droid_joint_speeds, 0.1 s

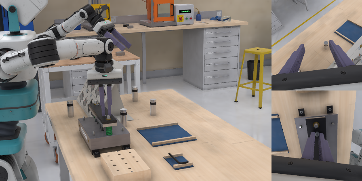R joints 121 56 -116 113 -74 84 -34, 415 -263 144, 0 1 -100, -100 7 0, 12. L joints 93 61 -65 114 81 -69 -153, 556 193 321, 67 -37 -64, -48 -88 0, 72. Torso joints 376. Base. Camera 307 -1744 636, 14 95 -27, 99 -16 -3

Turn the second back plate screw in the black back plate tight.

[0.03, -0.06, -0.05, -0.04, 0.00, -0.01, 2.03, 1.00, 0.00, 0.00, 0.00, 0.00, 0.00, 0.00, 0.00, 0.44, 0.000, 0.000, 0.000, 0.00]
